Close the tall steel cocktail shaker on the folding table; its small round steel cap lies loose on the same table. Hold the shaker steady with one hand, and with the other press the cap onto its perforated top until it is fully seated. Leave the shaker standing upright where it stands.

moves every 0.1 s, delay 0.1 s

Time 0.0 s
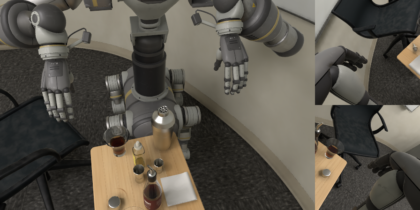C546 R446609357500600500516500401080t513490603i518589604m503590605r489590602l476588586e375589416 L545603375500600500484500599081t513510603i518411604m503410605r489410602l476412586e605602420

hold
Lt500501500i500498500
Lt500507497i500492496m500495498r500498499
Lt500514493i500488493m500490494r500492496l499496497
Lt499517489i500483489m500483488r500486492l499491493
Lt500514489i500485489m500487491r500485490l498485486
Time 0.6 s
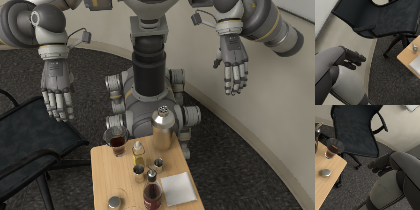C546 R446609357500600500516500401080t513490603i518589604m503590605r489590602l476588586e375589416 L545603375500600500484500599081t513523597i518401600m503400599r489402598l476410584e605602420

Lt500507493i500489491m500491493r500491493l499487488
Lt500503496i500494494m500494496r500494495
Li500497496r500495496
Lt500501499l499497496
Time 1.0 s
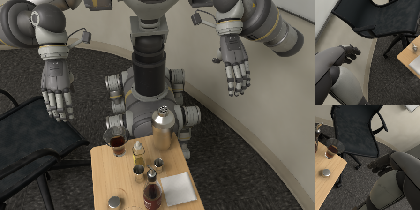C546 R446609357500600500516500401080t513490603i518589604m503590605r489590602l476588586e375589416 L545603375500600500484500599081t512531590i518390591m503390592r489391590l475397573e605602420

Lr500498498l499497496
Ri501500500r500491501l500498501
Rm501500500r500464495l502480506
Ri502500500m502500500r502447472l505455497
Rr502458456l506449473
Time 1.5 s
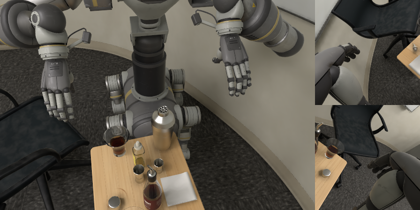C546 R446609357500600500516500401080t513490603i519589604m504590605r489564601l478574591e375589416 L545603375500600500484500599081t512531589i518390589m503389591r489389588l474396571e605602420

Rr502482464l503469461
Rl502491469
Rl500500489
Ri500499501r500500496l501501496 Lm500502501r500501501l500501501
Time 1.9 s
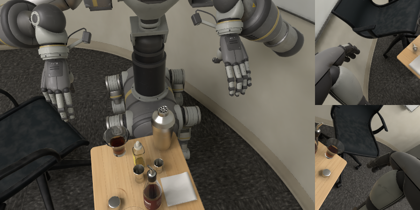C546 R446609357500600500516500401080t513489603i520589604m505590605r491533559l482532553e375589416 L545603375500600500484500599081t512531589i518390589m503389591r489389588l474395570e605602420

R501503498t500503501i500494501m500496500 L500503499499500502500t500497503i500504503m500505503r500504503l501504505e505499505
R502508496500502500500t500507501i500490501m500493500 L500509498498499506500t500496504i500505504m500506504r500506504l501504505e511497514
R504515493500503500500t500510501i500490500m500490500l500500499 L500516497497498511500m500505504r500505504e514502525
R506520490500504500500t500506500m500495500 L499521497495498514500t500497502i500504503m500504503r500504503e514510533
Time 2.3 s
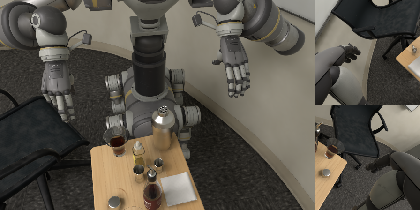C546 R446611356500600500514500401075t513494604i520580607m505584605r491534556l482533550e376592415 L545605374494600498483501598081t512528592i518394593m503394595r489394591l475399575e609602425

R507524487500504500500t500504500i500500499m500495500 L498526499494498516500t500498502i500503503m500502502
R507528485500504500500i500501500m500499500 L497530500494497517500t500497502e508520543
R507530485500504500500t500514501i500494501m500493500r500501498l500500499 L497531502495497517500i500501501m500502501e504521546
R508530485500504500500t500502500i500499500m500498500r500501500l500499500 L496532505495497517500t500488506i500507503m500505501e504517547
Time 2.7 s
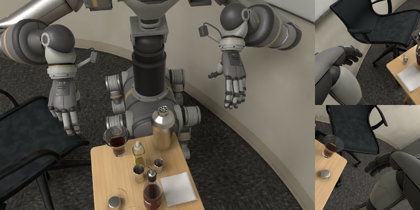C546 R449622350500600501509501400065t513500605i520577605m505579605r492533556l482533550e381601412 L543617373471595490478504598081t513525595i518397596m503397597r489396593l476400576e613609443

R508530484499505500500t500506500i500497500m500497500r500500499l501500500 L496532508494497517500t500499501i500501501m500501500
R508531484499505500500t500496499i500503499m500501500r500500501l500500501 L495531512494497517500t500502499i500499499m500498499
R508530484500504500500 L494528517494498517500
R508530485500504500500t500496500 L494525522494498516500i500499499
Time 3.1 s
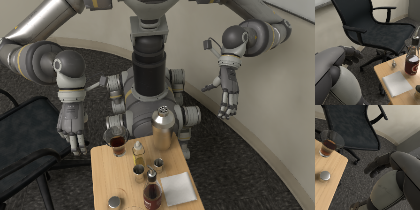C546 R453635343500600500502500400058t513505605i520575605m505576605r492534555l482533550e388609410 L540629377449584481473506596081t513523596i518399596m503398597r489396593l476400576e614613463

R509530485500504500500 L493524524494497516500
R509531486500504500500 L492523525494497517500
R508531487499505500500 L491524523495497517500
R508532488499505500500 L490526521495498517500
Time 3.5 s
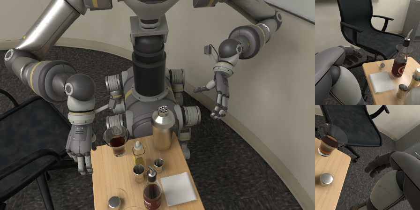C546 R456648337500600500496500400062t513502605i520576605m505576605r492534556l482533550e395616408 L537639387431567472468507595081t513524596i518398596m503397597r489396593l476400576e611614484

R509532488500504500500e518518500 L489527517495498517500
R509532489 L488529514495497517500
R509531491500501500500e514510498 L487529510494497517500
R509531492499501500500e507500491 L486529506494497516500
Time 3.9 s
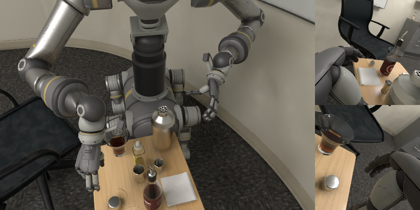C546 R460662332500600501491501400062t513502605i520576605m505576605r492534556l482533550e402622408 L532650394418545465463505593081t513524596i518398596m503397597r489396593l476400576e597622498

R508527493e503492487 L487525502495498514500
R506523495e502490487 L489521499497498511500
R504516496e502492490 L492515498498499507500
R503512498e502495493 L494511498
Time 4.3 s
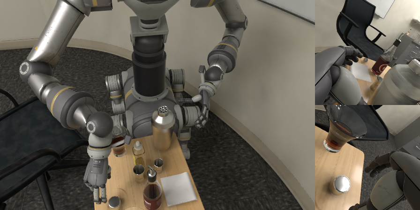C546 R463673330500600500490500400062t513502605i520576605m505576605r492534556l482533550e403619402 L526659394412527460459503591081t513524596i518398596m503397597r489396593l476400576e587629501

R502507499e501497496 L497506498
hold
hold
hold
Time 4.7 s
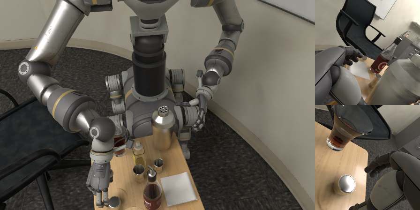C546 R464675329500600500490500400062t513502605i520576605m505576605r492534556l482533550e404618401 L525662394412526460459503591081t513524596i518398596m503397597r489396593l476400576e586630500

R501501499 L499500499
R502504498 L493502496
R504508497e504498493 L486504493t500498501m500501501r500501501l501502502
R505512495e505495490 L480506489t500495503i500503503m500504503r500504503l501505504
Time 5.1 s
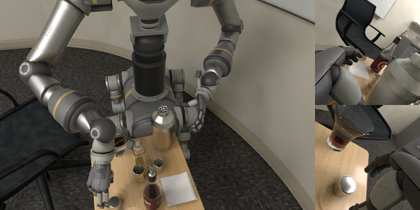C546 R465677329500600500490500400062t513502605i520576605m505576605r492534556l482533550e405618400 L522662392412526460459503591081t513524596i518398596m503397597r489397594l476400576e584632498

R506514494i500497500m500498500e508495489 L477507487m500504503r500504503l501505504
R506516495t500504500i500495500m500495500e509497490 L475507488i500505503m500505503r500505503l500504503
R505517496e508497490 L476507489i500506504m500505503r500505503l500503503
R503515497t500504500e506497492 L479507490t500499501i500506504m500504503r500505503l500505504
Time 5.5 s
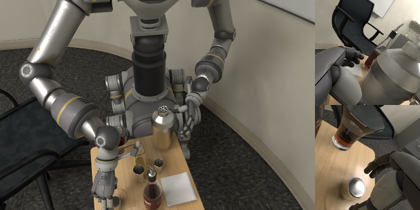C546 R467684326500600500490500400055t513505605i520572605m505572605r492534556l482533550e408617396 L512665387412526460459503591081t513519599i517403600m503403601r489402598l477406581e576639494

R501512499i500497500e504496494 L484505492t500498501i500506503m500504503r500504503l500505504
R501508500t500511499i500492500m500494499r500500498l501500498e503497496 L488503495t500497502i500507504m500505503r500504503l500504503
R500506500t500501500i500497500m500497500r500499500l501500500e502498497 L493503497t500497502i500506503m500505503r500505503l500505503
Rt500502500i500496500m500495500 L497502499t500496502m500505501r500506502
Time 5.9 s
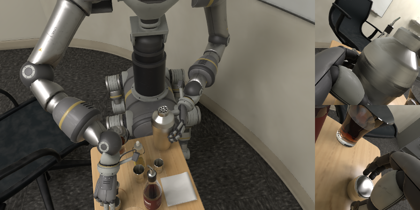C546 R467688326500600500490500400043t513512604i520567605m505568605r492534555l482533549e410615394 L507667384412526460459503591081t512516601i517411604m503409605r490408602l477412586e571641491

Rt500503500i500495500m500496500r500500501 L499500500t500494502i500503501m500506500r500506501l500503502
Rm500495500 Lt500494503i500503501m500505500r500505500l500501500
Rt500504500i500496500m500495500 Li500501500m500506500r500504500
Rt500504500i500496500m500495500 Lt500497501m500506500r500504500l500502501
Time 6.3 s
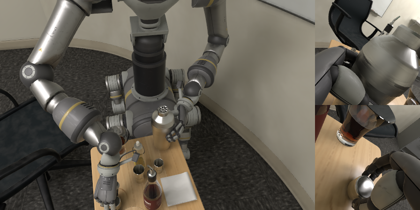C546 R467688326500600500490500400037t513513605i520562605m505563605r492534556l482533550e409615394 L506667384412526460459503591081t512510603i517414605m503416605r490415602l477416588e570642491

Rt500499500i500501500m500495500 Lt500497501m500505500r500504500l500503502
Rt500504500i500499500m500499500 Lt500494501m500505500r500504500l499505502
Rt501516497i499493499m500495498r500500498l500500498 Lt500492500m500505500r500504500
Rt502527493i499488497m500490496 Lt500498501i500502501m500501501r500505500l500502501
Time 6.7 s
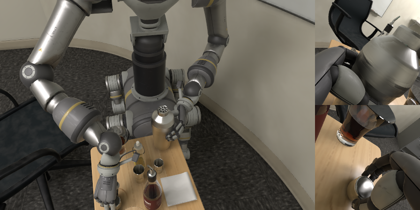C546 R467688326500600500490500400034t513514605i520562605m505561605r492534555l482533550e409615394 L506667384412526460459503591076t513505604i517414605m503421605r490420602l477422590e570642491

R499496501t501518496i499491498m500492497r500500497 Lt500488502i500509502m500504500
R497489503t501520495i499489498m500491497l501500498 Lt501475502i500515502m500507500
R493478505500499500500t501519495r500500498 Lt501466500i500517502m500510499r500504500
R490470507t501520495r500500498l501500498 Li500514502r500505500
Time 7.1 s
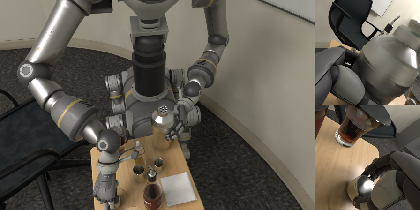C546 R466683327500600500491500400032t513516604i520561605m505560605r492534552l483533547e406613394 L506667384412526460459503591071t513503605i517419606m503421605r490422602l477422591e570642491

R490461511500499500500m500490497r500500498l500500498 Li500514501m500511499l500501500
R492455516
R496452521500498500500t502523494i498488497r500500498l500500498 Lr500505500
R504453526t502525492i498486496m500488496r500500498
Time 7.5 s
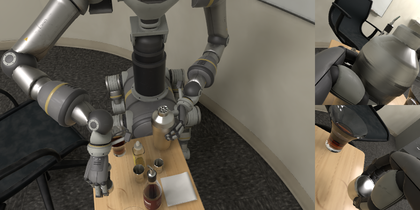C546 R463665334500600499493499400031t513516604i520561605m505560605r492533550l482533545e396605396 L506667384412526460459503591070t513502605i517419606m503421605r489422602l477423591e570642491

R513457530t503528491i498485496m500487495r500501498l500501498
R521464534501499500500
R527470535r500501499
R531475537500499500500l500501499
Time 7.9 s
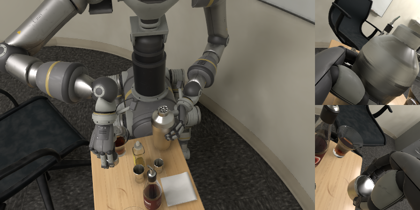C546 R471649348500600500494500400031t513517604i520561605m505560605r492534548l482534543e395602395 L506667384412526460459503591070t513502605i517419606m503421605r489422602l477423591e570642491

R534478537500498500500
R536480537r499501499
R537481537e535501475
R536481538501499500500e539489468
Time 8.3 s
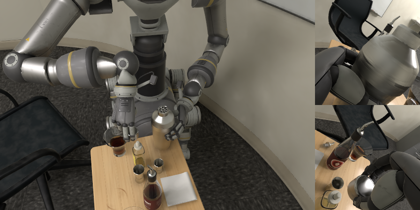C546 R486640364501600500496500400031t513517604i520561605m505560605r491535547l482535543e407605388 L506667384412526460459503591070t513502605i517419606m503421605r489422602l477423591e570642491

R535480536e543482467
R534482535500498501500e548480469
R531487532e548479474
R526495527501499500500e542482480 Lt499469499r501506500
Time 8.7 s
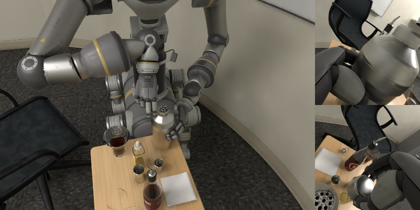C546 R500633379500600499498499400031t513517604i520561605m505560605r491535547l482535543e426597375 L506667384412526460459503591070t513502605i517419606m503421605r489422602l477423591e570642491

R518503520501499500500e531487488
R510509511e517493494
R504508504e506497498
R501504501
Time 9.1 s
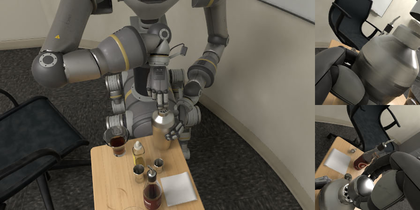C546 R506635384500600500499500400031t513517604i520561605m505560605r491535547l482535543e435593371 L506667384412526460459503591070t512502605i517419606m503421605r490422602l477423591e570642491

R500501500
hold
hold
R500503500499500497500e497498500
R500506500499500495500e494496499
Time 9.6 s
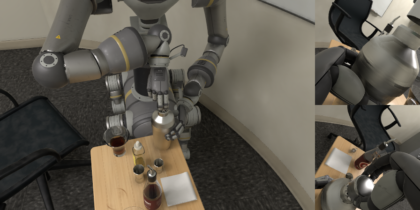C546 R506636384501600499499499400031t513517604i520561605m505560605r491535547l482535543e435593371 L506667384412526460459503591070t512502605i517419606m503421605r490422602l477423591e570642491

R499507500499500496500e495495499
R499506499499499498500e498494498
R500506500500495499500e497487497
R500506500500490500500e495482496
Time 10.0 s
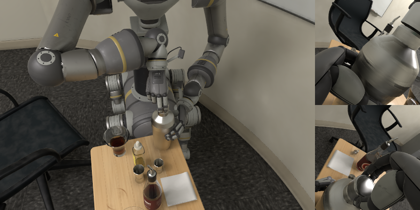C546 R506639384506600498502498400031t513517604i520561605m505560605r491535547l482535543e433589370 L506667384412526460459503591070t512502605i517419606m503421605r490422602l477423591e570642491

R500506500500487500500e491484498
R500507500500487500500
R500505500500491500500
hold
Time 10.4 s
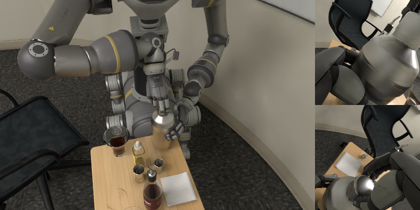C546 R506641384506600499519498402031t513516604i520561605m505560605r491535547l482535543e430585370 L506667384412526460459503591070t512502605i517419606m503421605r490422602l477423591e570642491

R500500500
hold
Rt505533488i498483495m499486495r500501500
R500503500t505537485i497480494m499483494 Lt501470499i500513501r500506501
R500507500t505538484i497479493
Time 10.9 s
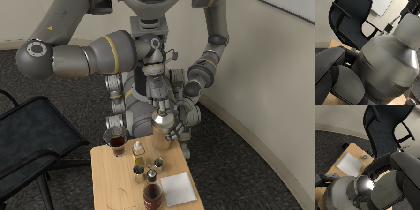C546 R506641384506600499519498402031t513516604i520561605m505560605r491536547l482535543e429585370 L506667384412526460459503591070t512502605i517419606m503421605r490422602l477423591e570642491

R500509500
R500510500
R499513500
R499515500t503538484i498481494m500483493
